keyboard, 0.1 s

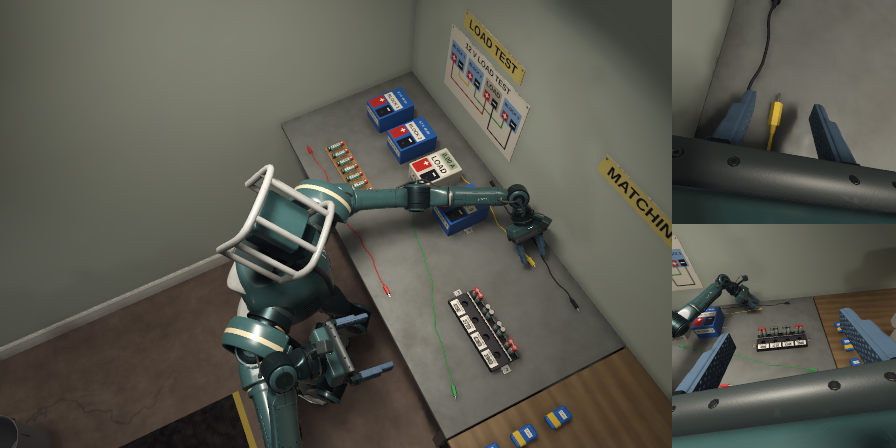R -8 1003 285, 89 31 34, 41 -15 -90, 110. L 499 1422 666, 29 74 -61, -90 0 -43, 57. Base. Camera 1471, -8 87 49, 100 9 0

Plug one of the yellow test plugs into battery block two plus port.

L> d1 f2 x13
